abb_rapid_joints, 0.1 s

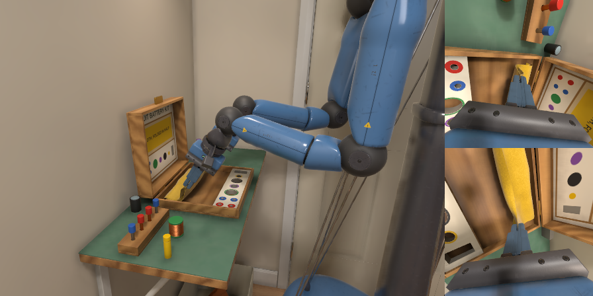R joints -27 3 99 -12 -73 112, 530 -35 72, 52 5 -85, 85 8 52, 2. L joints -9 -5 108 -8 -72 -75, 514 175 72, 52 5 -85, 85 8 53, 2. Torso joints 706. Base. Camera 174 861 430, 31 -90 -31, -94 -33 1
T_ROB_R: MoveAbsJ [-26.9,3.2,99.2,-11.6,-73.1,112.2], vmax, fine, tool0;
T_ROB_R: g_MoveTo 2.0;
T_ROB_L: MoveAbsJ [-9.3,-5.3,108.5,-7.9,-72.4,-75.1], vmax, fine, tool0;
T_ROB_L: g_MoveTo 2.0;
Set_torso [706.4];
Set_base [0.0,0.0,0.0];

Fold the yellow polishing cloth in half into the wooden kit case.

T_ROB_R: MoveAbsJ [-28.4,-0.9,99.6,-12.6,-69.8,114.6], vmax, fine, tool0;
T_ROB_R: g_MoveTo 2.9;
T_ROB_L: MoveAbsJ [-10.6,-9.6,108.3,-8.9,-68.1,-73.1], vmax, fine, tool0;
T_ROB_L: g_MoveTo 2.9;
Set_base [0.1,0.0,0.0];
